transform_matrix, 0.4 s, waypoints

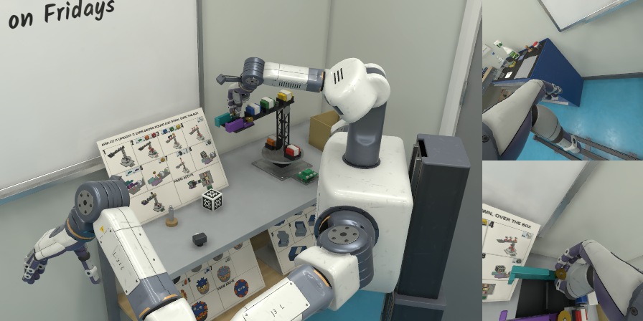R 453 -647 278, 7 -6 -100, 48 -87 9, 15, tips 12 32 124, 25 60 125, 6 63 125, -10 40 59, -21 39 54. L 599 309 331, 0 0 -100, -100 0 0, 96, tips 15 12 123, 21 -106 124, 4 -106 125, -13 -107 122, -28 -104 102. Base. Camera 121 1047 1039, 16 -86 -48, -98 -19 1
right matrix: 0.873 0.483 0.069 0.453 0.487 -0.871 -0.060 -0.647 0.031 0.086 -0.996 0.278; gripper: 0.015; thumb: 0.012 0.032 0.124; index: 0.025 0.060 0.125; middle: 0.006 0.063 0.125; ring: -0.010 0.040 0.059; little: -0.021 0.039 0.054
left matrix: 0.000 -1.000 -0.001 0.599 -1.000 0.000 0.000 0.309 0.000 0.001 -1.000 0.331; gripper: 0.096; thumb: 0.015 0.012 0.123; index: 0.021 -0.106 0.124; middle: 0.004 -0.106 0.125; ring: -0.013 -0.107 0.122; little: -0.028 -0.104 0.102
base: 0.000 0.000 0.000

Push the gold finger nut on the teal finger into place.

right matrix: 0.944 0.324 0.068 0.453 0.328 -0.943 -0.054 -0.646 0.046 0.073 -0.996 0.278; gripper: 0.001; thumb: 0.020 0.060 0.112; index: 0.021 0.047 0.120; middle: 0.005 0.047 0.118; ring: -0.010 0.042 0.056; little: -0.021 0.041 0.051
left matrix: 0.000 -1.000 0.000 0.599 -1.000 0.000 0.000 0.309 0.000 0.000 -1.000 0.332
